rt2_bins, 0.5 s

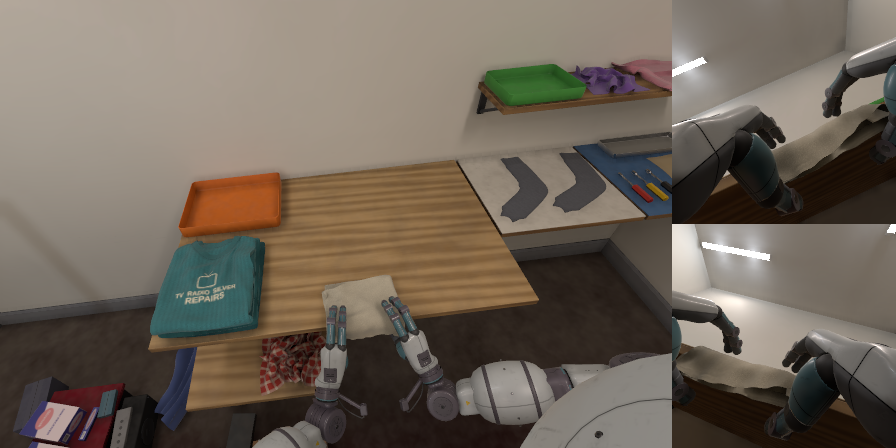R 674 -11 774, 96 28 -4, 3 2 100, 90, tips 21 2 153, 30 113 155, 6 113 155. L 690 127 766, 95 -32 -4, -4 2 -100, 90, tips 21 -3 153, 30 -113 154, 6 -113 154. Base. Camera 196 188 1660, 70 -10 -71, -21 -98 -6

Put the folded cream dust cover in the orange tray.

0 119 129 135 128 128 128 62 128 128 128 128 128 128 128 128 128 120 129 134 128 128 128 63 128 128 128 128 128 128 128 128 128 128 128 128
